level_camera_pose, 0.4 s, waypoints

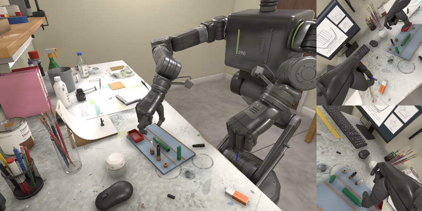R -38 404 561, -2 100 -1, -68 -2 -73, 35, tips 15 12 114, 15 79 112, 7 43 74, -10 40 66, -21 39 60. L 193 349 388, 0 100 0, 97 0 25, 0, tips 15 -35 125, 16 -53 126, 7 -44 68, -10 -41 61, -22 -40 55. Base. Camera 511, -2 48 88, 100 4 0
R491601390498600499432498427035t500500500i500500500m500500500r500500500l500500500 L548587347500600500597500525000t500500500i500500500m500500500r500500500l500500500 B500500500

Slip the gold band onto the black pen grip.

R486606402500600499475499403014t502516492i502488496 Lt501493498i501505499
